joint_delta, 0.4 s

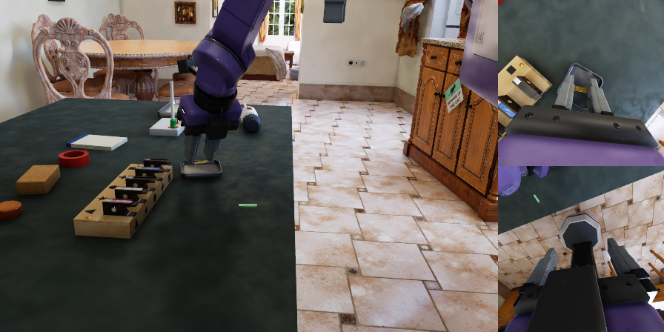R joints 139 33 70 119 101 97 -134, 353 -63 281, 0 0 -100, 0 -100 0, 94. L joints 123 -9 23 89 7 -11 147, 574 -18 39, 33 -37 -87, -74 -67 0, 27. Torso joints 679. Camera 318 694 284, 21 -92 -34, -97 -23 2

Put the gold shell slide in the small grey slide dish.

L480496497492498515490498
